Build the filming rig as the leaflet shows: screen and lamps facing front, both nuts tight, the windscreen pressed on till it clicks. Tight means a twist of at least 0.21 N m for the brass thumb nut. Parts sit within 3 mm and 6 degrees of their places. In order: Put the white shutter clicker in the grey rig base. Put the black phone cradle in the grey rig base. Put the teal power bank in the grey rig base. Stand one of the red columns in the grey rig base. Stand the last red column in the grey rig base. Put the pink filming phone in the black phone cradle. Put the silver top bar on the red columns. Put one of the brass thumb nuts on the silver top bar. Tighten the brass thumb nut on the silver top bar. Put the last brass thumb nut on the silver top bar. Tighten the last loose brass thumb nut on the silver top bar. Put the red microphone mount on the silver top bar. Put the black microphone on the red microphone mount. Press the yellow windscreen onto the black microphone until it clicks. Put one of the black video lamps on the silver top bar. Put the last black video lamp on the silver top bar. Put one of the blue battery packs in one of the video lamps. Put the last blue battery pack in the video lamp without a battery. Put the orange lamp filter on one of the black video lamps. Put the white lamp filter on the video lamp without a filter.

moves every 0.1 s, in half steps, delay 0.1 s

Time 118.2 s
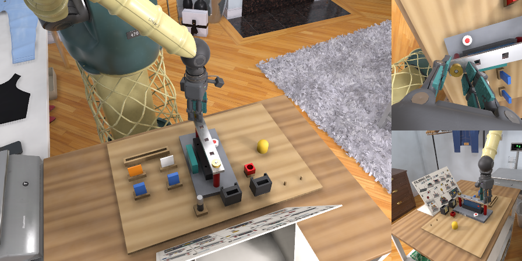C547 R495684446500600500492500400035e409545421

R500500500500388500500
R501502501501388501500e476550457
R501502501501390501500
R500500500500390500500e478542466
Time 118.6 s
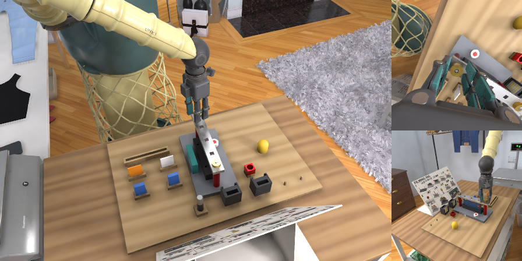C547 R494684446499600500562500421035e405554413

R500498500500392500500
R501500501500394500500e483540472
R501502501500394500500
R501502501501394501500e484536476
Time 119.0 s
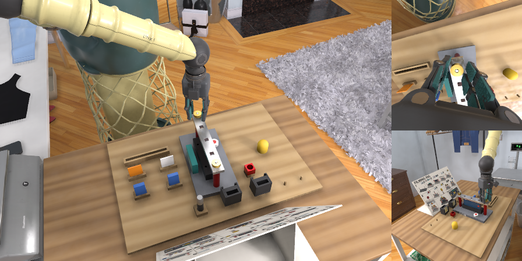C547 R495684446500600499600500500035e400564406

R501500501500394500500e486536478
R499500501500394500500
R499500501500394500500e487532482
R500500500501394501500
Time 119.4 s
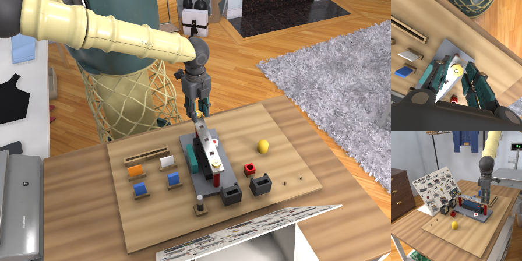C547 R494684446501600499570500571035e397571401

R503500500501394501500e491534484
R501500501500396500500
R500500503500412500464e492526488
R499500501500450500500
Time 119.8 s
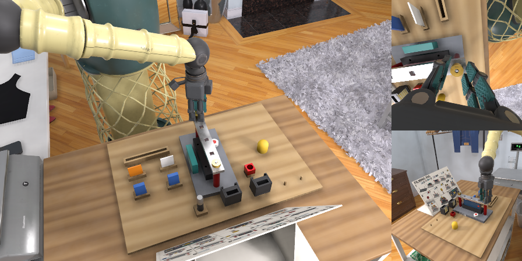C547 R495684446501600500509500600035e396576399

hold
hold
R501500501500518500500
R501500501500558500500
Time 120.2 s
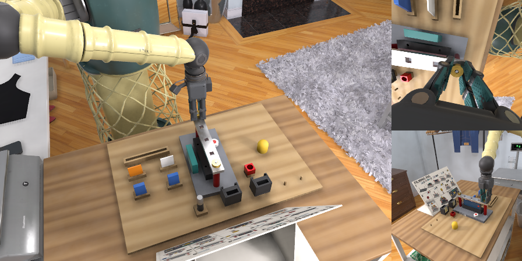C547 R494684446501600500487500599023e395578398

R500500500500592500500e508476512
R501500501500604500500
R500500500500606500500e509472513
R500500500499606499500e510472515
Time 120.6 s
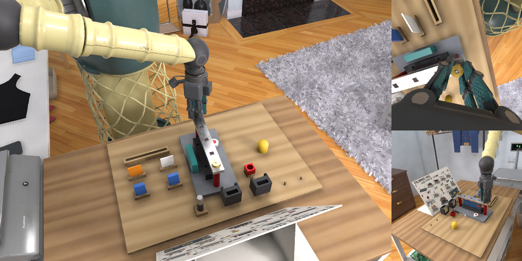C547 R494685446500600500552500585023e397572401

R500500500499606499500
R500500500500606500500e514468519
R500498500499606501500e514470519
R500498500499606501500
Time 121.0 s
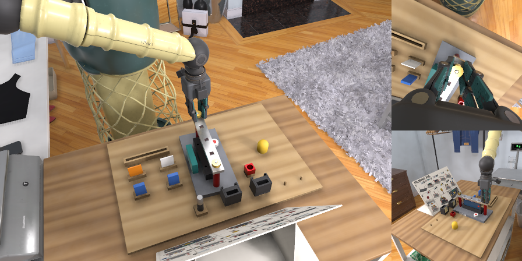C547 R494685446500600500597500523023e399565405

R500498500500606500500e517464525
R500498500497606500500e518462527
R500498500497608500500
R500498500500610500500e522456534
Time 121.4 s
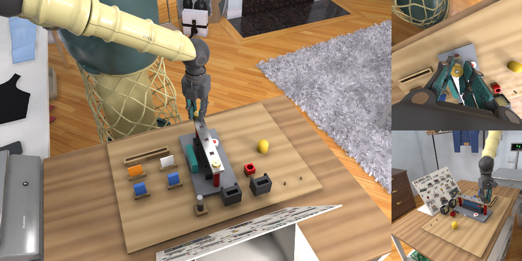C547 R494685446500600500590500456023e402559409

R500498500500612500500e523456535
R500498500499612501500e525454540
R500498500499614501500
R500498500499616501500e531448553
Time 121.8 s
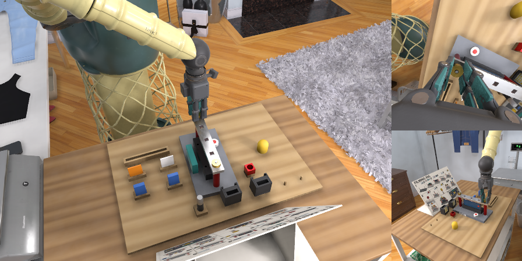C547 R495685446500600501518501402023e408547419

R500498500499616501500
R500498500499616501500e537448563
R500498500499616501500
R500498500499616501500e544450573
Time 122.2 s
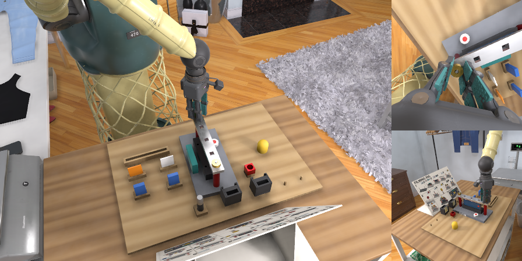C547 R495685446500600501437501423023e416536432

R500498500499616501500
R500498500499618501500e549458582
R500498500499618501500
R500498500499616501500e549468585
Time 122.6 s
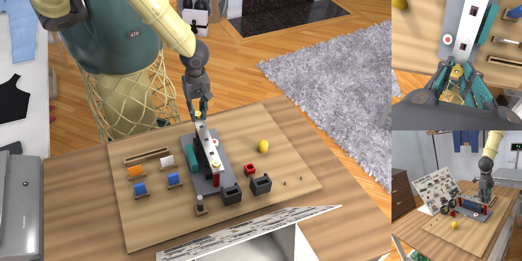C547 R495685446501600502400501499023e426528448

R500498500497616503500e548474584
R500496500499604501500
R500496500499562501500
R500496500499522501500
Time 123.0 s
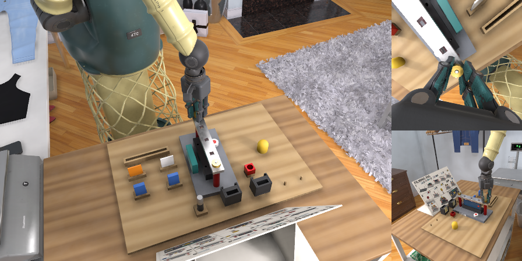C547 R495685446501600501429500570023e434524462

hold
hold
R500496500499498501514
R500496500499498501513
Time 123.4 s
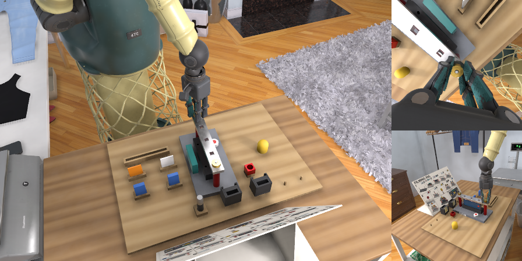C547 R495685446501600501432500573023e434524463

hold
R499500501500500500500
R500502500500490500500
R501500501500448500500
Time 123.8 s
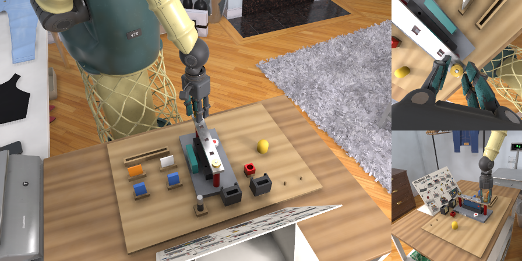C547 R495685446501600500431500572036e434524463

R500500503500404500500e461516433
R497502500501386501500
R499502499501384501500
R503500500500384500500e452536416
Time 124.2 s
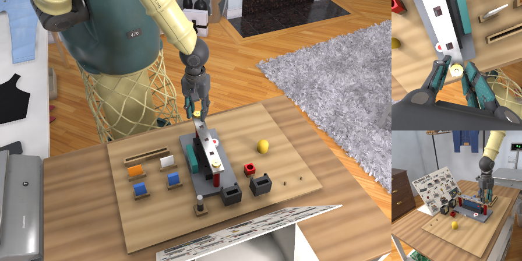C547 R494685446500600500402500522036e428527452

R501500501500384500500
R500500500501384501500
R500500500501384501500e453550424
R500500500500384500500
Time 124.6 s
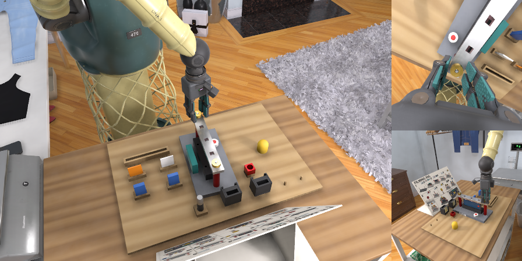C547 R495685446499600500427500431036e415538430

R500502500500384500500e460554434
R500500503501384501500
R501500501501386501500e468552446
R501500501500386500500
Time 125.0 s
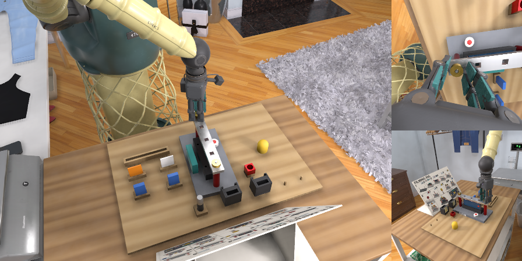C547 R494684446499600500505500400036e408549418

R500502500500388500500e474548456
R500500500501390501500
R500500500501390501500e478544466
R501500501500390500500
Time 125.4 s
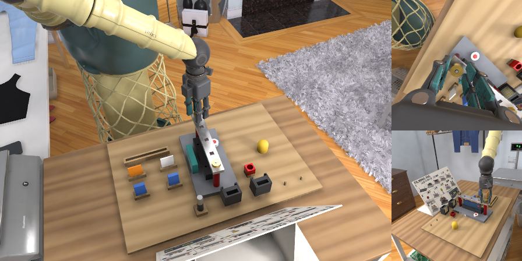C547 R495685446499600500571500429036e404556411

R500502503500392500500e483540472
R500500500500394500500
R500500500501396501500e484536476
R501500501501396501500
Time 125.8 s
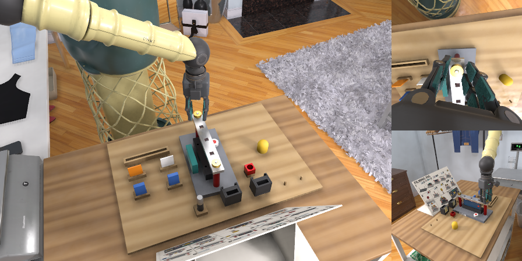C547 R495685445500600499599500512036e399566404

R500500500500394500500e486534481
R501500501500394500500
R500502500501394501500e487532482
R500500500501394501500
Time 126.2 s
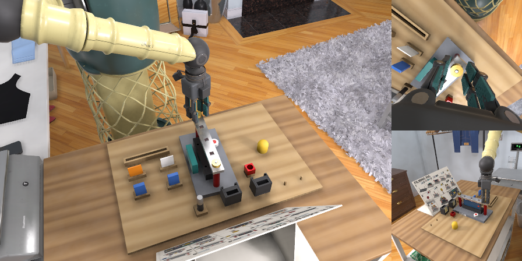C547 R495685446500600499562501579036e397573401

R500500500500394500500e487530485
R501498501501398499464
R499502501500434500500
R500500500500476500500
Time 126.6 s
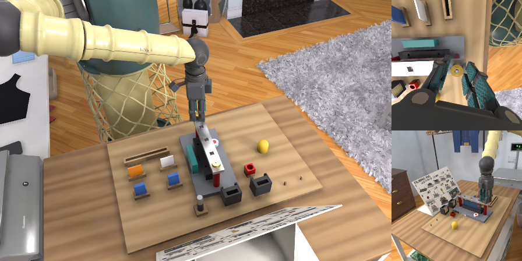C547 R495685445501600500492500600029e395578398

R501500501500496500500
R501500501500504500500
R501500501500540500500e504496502
R501500501500582500500
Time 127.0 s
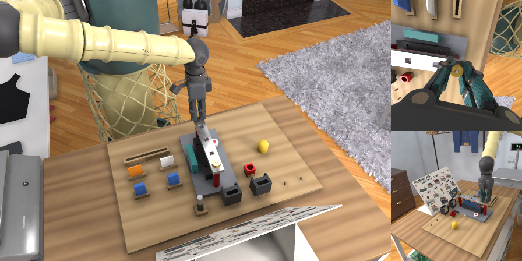C547 R494685446501600500488500599023e395577398

R501500501500602500500e509480510
R501500501500604500500
R501500501499606499500e510472515
R501500501499606499500
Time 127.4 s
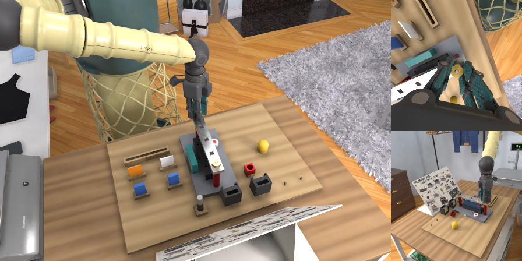C547 R494685446500600500553500585023e396573400

R500500500500606500500e512470516
R500500500500606500500e513470518
R500500500500606500500e513466521
R501500501499606501500e517466522
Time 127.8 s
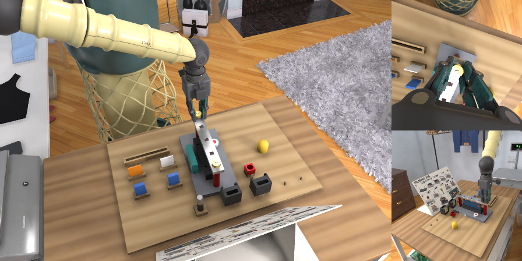C547 R494685446500600500599500512023e400565405

R501500501499608501500
R501500501499608499500e518462527
R500500500499610499500
R500500500500610500500e521460532
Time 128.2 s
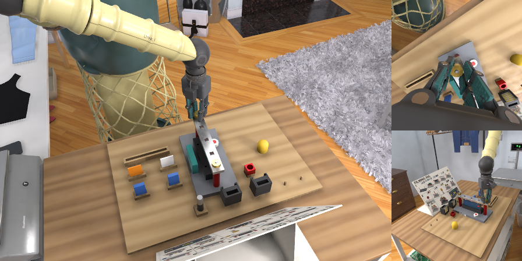C547 R495685446500600500578500437023e403557411

R500500500499612501500e523458535
R499500501499612501500
R500500503500610500500e529452544
R500500503499612501500e531452550
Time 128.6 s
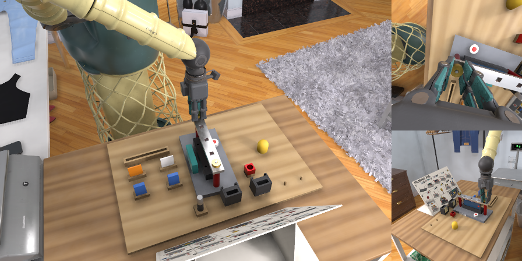C547 R495685446500600500516500401023e407550417

R499500501499614501500
R499500501500616500500e537448563
R500500503499618501500e541450568
R500500503499616501500
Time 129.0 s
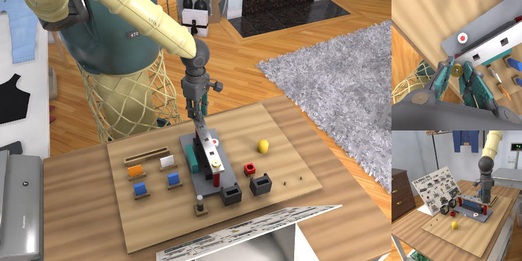C547 R495685446500600501437501423023e414539428

R500500503499616501500e548454581
R500498503499616501500
R500498503499616501500e552462585
R500498503499618501500
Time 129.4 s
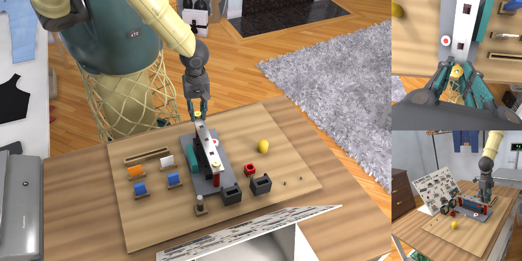C547 R495685446501600501400501510023e426528448

R500498503499616501500e550474584
R500498503499586501500
R499498501499540501500
hold
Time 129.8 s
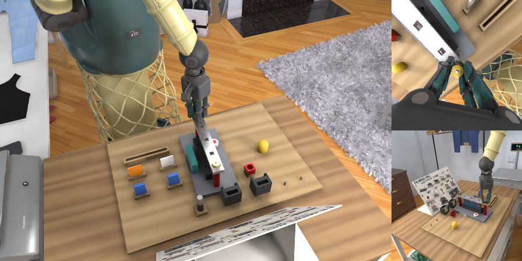C547 R495685446501600500431500572023e433524461

hold
R499498501500498500515
R500498503500498500512
hold
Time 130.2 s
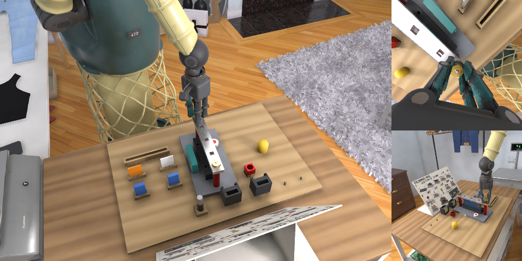C547 R495685446501600500432500573023e433524461

R500500500
R501500499500490500500
R500500500500448500500
R500500500501404501500e463518434
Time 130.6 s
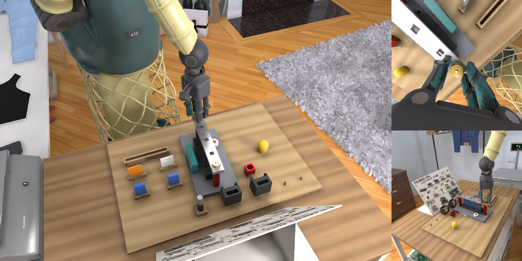C547 R495685446501600500426500567035e432525458

R499500499501386501500e452528416
R499500499500384500500e451532415
R501500501500384500500
R501500501500384500500e454544421
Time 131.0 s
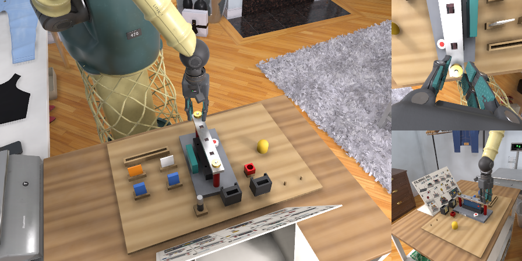C547 R494685446500600501400500501035e424529445

R500502500500384500500
R499502499500384500500e455552425
R500500500500384500500
R501500501501386501500e463554437
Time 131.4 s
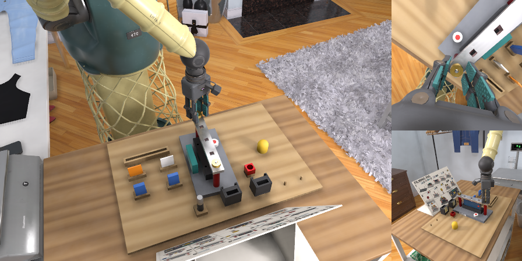C547 R494685446500600500444500417035e412542425

R501500501501388501500
R500502500500388500500e472550450
R500500500500388500500
R501500501500388500500e475548460
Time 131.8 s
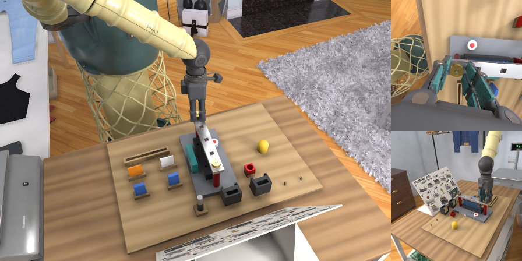C547 R494685446499600500524500403035e406552414

R501500501500390500500
R499502501501390501500e481544466
R500500500501392501500
R501500501500394500500e485538474
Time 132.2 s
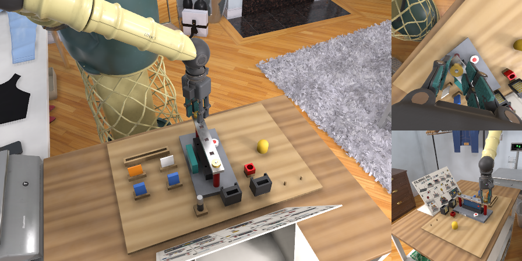C547 R494685446499600500588500452035e402561407

R501500501500394500500
R500500500500394500500e484536479
R500500500500394500500
R500500500500394500500e486534481
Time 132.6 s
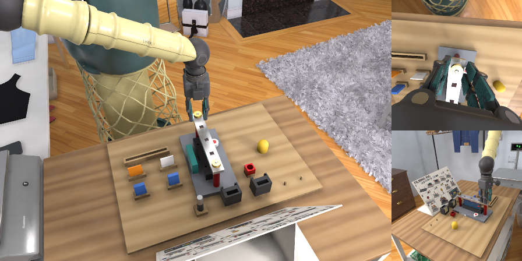C547 R495685446500600499598500519035e399567404

R501500501501394501500
R500502500501394501500e487532482
R500500500500394500500
R500500500500394500500e490530485
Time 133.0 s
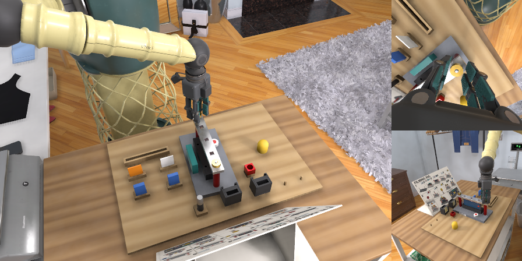C547 R494685445500600500547500588035e396575400

R501500501500398500465
R500502500500430500500
R501500501500470500500e497510497
hold
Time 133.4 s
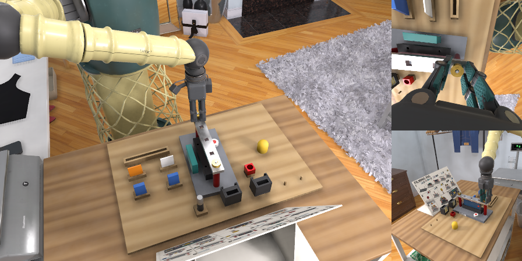C547 R495685446501600500490500599025e395578398

R501498501500504500500
R501498501500538500500
R501498501500578500500e507482507
R501498501499600499500
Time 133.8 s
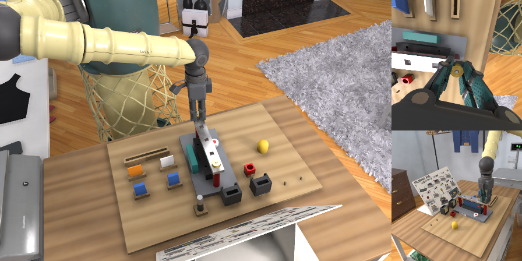C547 R494685446501600500506500600023e395577399

R501498501499606499500e509474513
R501498501500606500500
R501498501500606500500e510472515
R501498501499606499500
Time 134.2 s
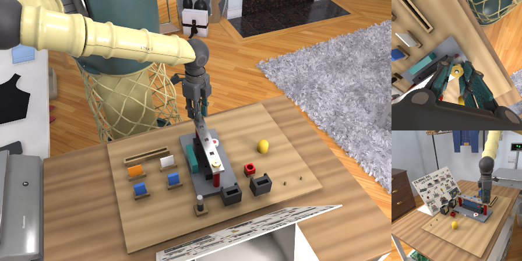C547 R494685446500600500574500567023e397571401

R501498501497606500500e513468518
R501498501499606501500
R501498501500606500500e514466519
R501498501500606500500
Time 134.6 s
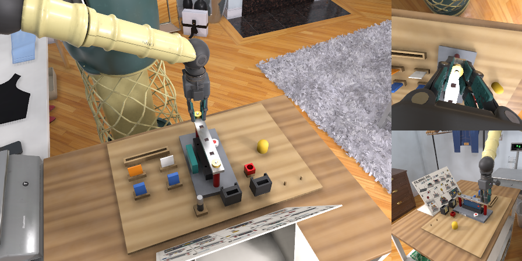C547 R495685446500600500600500494023e400564405

R500498503500606500500e516464524
R500498503499606501500e515464526
R500498503499608501500
R500498503499610501500e522456534
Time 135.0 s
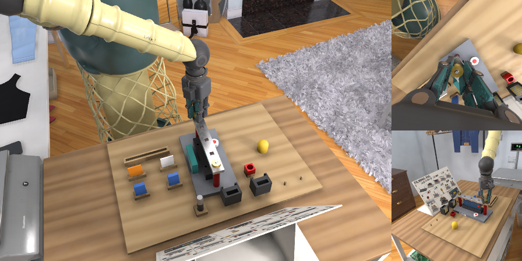C547 R495685446500600500573500432023e403559409

R500498503499610501500
R500498503500610500500e526452541
R500498503497612500500e527452546
R500498503499614501500
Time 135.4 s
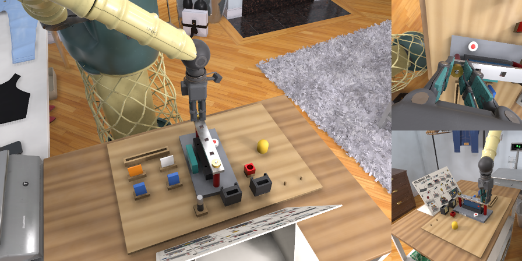C547 R495685446500600501490501401023e409547419

R500498503500616500500
R500498503499618501500e540444569
R500496503499618501500
R500496503499616501500e545450578
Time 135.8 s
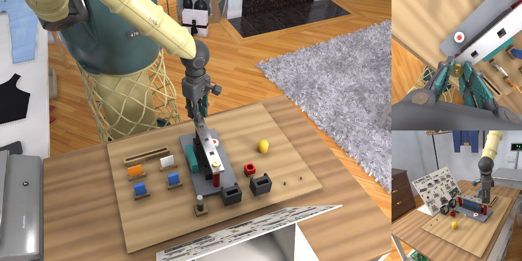C547 R495686446500600501417501444023e417536433

R498496504499616501500
R498496504499616501500e548458584
R498496504499616501500
R498496504499616501500e548470584
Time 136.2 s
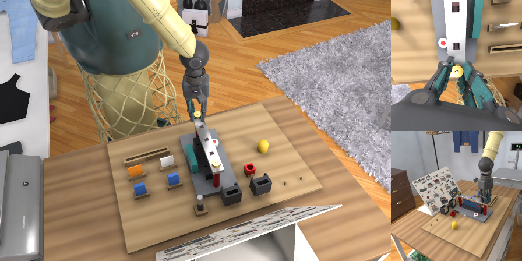C547 R495686446501600501401501516022e425529446

R500496503499596501500
R500496503499550501500
hold
hold
